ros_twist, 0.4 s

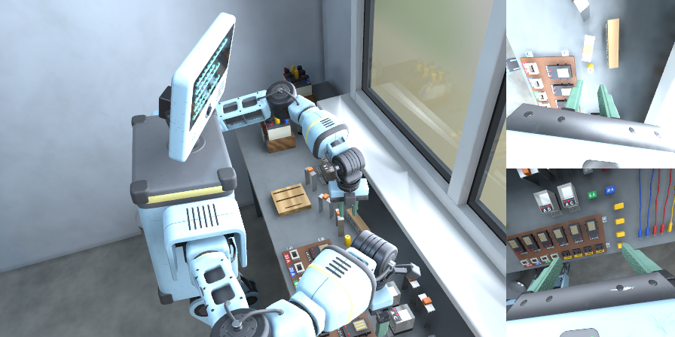R 332 -436 250, 0 1 -100, 0 -100 -1, 110. L 437 -78 160, -1 0 -100, 97 -26 -1, 28. Base. Camera 97 -861 1113, 7 76 -65, 96 -22 -15

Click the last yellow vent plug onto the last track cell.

right_twist: {linear: {x: 0.000, y: 0.000, z: 0.000}, angular: {x: 0.00, y: 0.00, z: 0.00}}
right_gripper: {position: 0.110}
left_twist: {linear: {x: -0.002, y: -0.006, z: -0.154}, angular: {x: 0.00, y: 0.00, z: 0.00}}
left_gripper: {position: 0.031}
cmd_vel: {linear: {x: 0.000, y: 0.000}, angular: {z: 0.000}}
